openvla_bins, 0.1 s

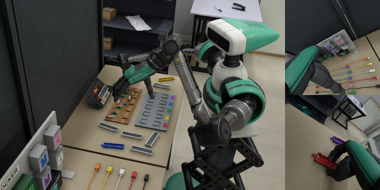R -93 -101 2034, -4 80 60, 40 -54 74, 22, tips 15 28 124, 24 64 125, 6 65 125, -10 40 63, -21 39 57. L -27 0 1068, -6 82 57, 100 3 6, 96, tips 15 12 123, 21 -106 124, 4 -106 125, -13 -107 122, -28 -104 102. Base. Camera 1946, 6 -82 -57

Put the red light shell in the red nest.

128 128 128 128 128 128 18 128 128 128 128 128 128 128 128 128 128 128 128 128 128 127 128 128 128 128 128 128 255 128 128 128 128 128 128 128 128 128 128 128 128 128 128 128 128 128 128
